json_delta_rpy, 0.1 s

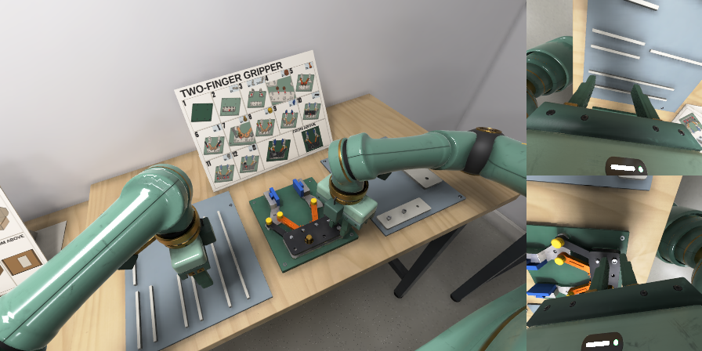R 402 -57 47, 1 0 -100, -96 -28 0, 20. L 421 247 100, 0 1 -100, 100 -1 0, 64. Base. Camera 161 178 556, 67 -20 -72, -39 -92 -10

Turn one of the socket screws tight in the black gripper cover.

{"right": {"rotation": {"roll": 0.0, "pitch": 0.1, "yaw": 0.4}}}
